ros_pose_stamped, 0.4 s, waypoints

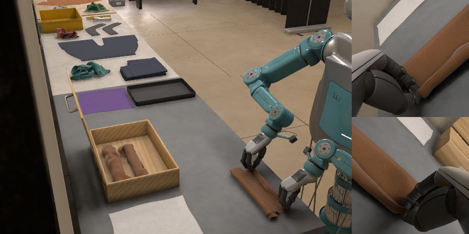R 400 -103 874, 1 0 -100, 100 0 1, 0, tips 13 44 122, 22 55 124, 4 56 124. L 393 114 872, 2 0 -100, -100 -4 -2, 0, tips 15 -44 122, 21 -56 125, 4 -52 123. Base. Camera 1070 892 1736, -30 -82 -48, -94 34 0
right_pose: {position: {x: 0.4004, y: -0.1026, z: 0.8736}, orientation: {x: 0.706, y: 0.708, z: 0.004, w: 0.003}}
right_gripper: {position: 0.0000}
right_thumb: {thumb_x: 0.0133, thumb_y: 0.0443, thumb_z: 0.1221}
right_index: {index_x: 0.0215, index_y: 0.0551, index_z: 0.1244}
right_middle: {middle_x: 0.0043, middle_y: 0.0564, middle_z: 0.1245}
left_pose: {position: {x: 0.3931, y: 0.1144, z: 0.8724}, orientation: {x: -0.723, y: 0.691, z: -0.006, w: 0.005}}
left_gripper: {position: 0.0000}
left_thumb: {thumb_x: 0.0149, thumb_y: -0.0445, thumb_z: 0.1220}
left_index: {index_x: 0.0212, index_y: -0.0555, index_z: 0.1248}
left_middle: {middle_x: 0.0042, middle_y: -0.0518, middle_z: 0.1232}
base: {forward: 0.0000, left: 0.0000, turn_left: 0.000}

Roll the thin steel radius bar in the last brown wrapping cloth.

right_pose: {position: {x: 0.3982, y: -0.1027, z: 0.8723}, orientation: {x: 0.706, y: 0.708, z: 0.004, w: 0.003}}
right_gripper: {position: 0.0068}
right_thumb: {thumb_x: 0.0152, thumb_y: 0.0350, thumb_z: 0.1237}
right_index: {index_x: 0.0211, index_y: 0.0586, index_z: 0.1251}
right_middle: {middle_x: 0.0043, middle_y: 0.0595, middle_z: 0.1250}
left_pose: {position: {x: 0.3927, y: 0.1144, z: 0.8710}, orientation: {x: -0.725, y: 0.689, z: -0.005, w: 0.004}}
left_gripper: {position: 0.0060}
left_thumb: {thumb_x: 0.0149, thumb_y: -0.0353, thumb_z: 0.1241}
left_index: {index_x: 0.0212, index_y: -0.0581, index_z: 0.1248}
left_middle: {middle_x: 0.0042, middle_y: -0.0588, middle_z: 0.1252}
base: {forward: 0.0001, left: -0.0006, turn_left: 0.000}
